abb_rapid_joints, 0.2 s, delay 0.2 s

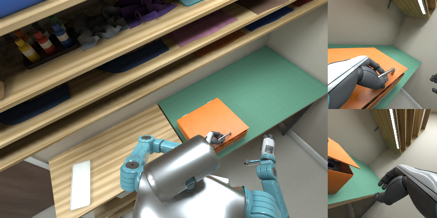R joints -15 32 2 138 -10 -50 43, 447 -331 152, 57 -10 -82, 80 -15 58, 21, tips 15 29 124, 21 65 126, 4 65 125. L joints 52 17 -86 118 -9 -73 142, 416 -113 152, 23 -82 -52, -94 -32 8, 0, tips 21 -50 120, 22 -59 124, 5 -37 118. Torso joints 307. Base. Camera -43 -52 1178, 49 27 -83, 26 -95 -16
T_ROB_R: MoveAbsJ [-14.9,32.3,2.5,137.7,-10.3,-50.0,42.5], vmax, fine, tool0;
T_ROB_R: g_MoveTo 21.5;
T_ROB_R: Set_thumb [15.2,28.6,124.4];
T_ROB_R: Set_index [21.0,65.0,125.6];
T_ROB_R: Set_middle [3.7,65.0,125.1];
T_ROB_L: MoveAbsJ [52.2,16.7,-86.2,118.2,-9.5,-72.8,141.7], vmax, fine, tool0;
T_ROB_L: g_MoveTo 0.0;
T_ROB_L: Set_thumb [20.6,-50.2,120.3];
T_ROB_L: Set_index [21.7,-58.6,124.3];
T_ROB_L: Set_middle [5.1,-37.2,117.6];
Set_torso [306.8];
Set_base [0.0,0.0,0.0];

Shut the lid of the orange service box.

T_ROB_R: MoveAbsJ [-14.8,32.3,2.5,137.7,-10.2,-50.1,42.5], vmax, fine, tool0;
T_ROB_R: g_MoveTo 21.8;
T_ROB_R: Set_thumb [15.2,28.7,124.4];
T_ROB_R: Set_index [20.8,64.4,126.1];
T_ROB_R: Set_middle [3.7,65.5,125.0];
T_ROB_L: MoveAbsJ [53.0,17.1,-87.0,117.6,-9.6,-71.9,141.8], vmax, fine, tool0;
T_ROB_L: Set_thumb [20.1,-73.4,106.0];
T_ROB_L: Set_index [20.3,-39.0,115.1];
T_ROB_L: Set_middle [5.0,-38.0,118.4];
